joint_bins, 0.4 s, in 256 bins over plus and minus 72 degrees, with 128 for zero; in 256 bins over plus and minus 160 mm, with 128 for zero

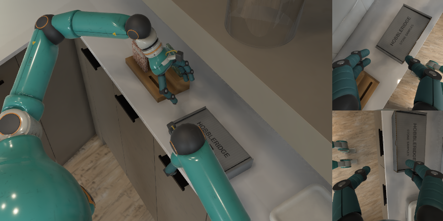R joints 109 63 -37 120 101 -99 84, 435 -87 153, 25 30 -92, 97 -1 26, 78, tips 0 -48 145, 12 47 147, -12 47 147. L joints 131 79 -76 102 -69 70 -96, 558 135 173, 35 -41 -84, -86 -50 -11, 79, tips 0 49 146, 12 -48 147, -12 -47 147. Torso joints 384. Base. Camera 91 -538 1002, 35 56 -75, 85 -53 0

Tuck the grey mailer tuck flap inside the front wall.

128 129 129 128 129 128 128 159 128 128 128 128 128 128 128 128 128 128 129 128 129 128 129 128 161 128 128 128 128 128 128 128 128 128 128 128 128 128
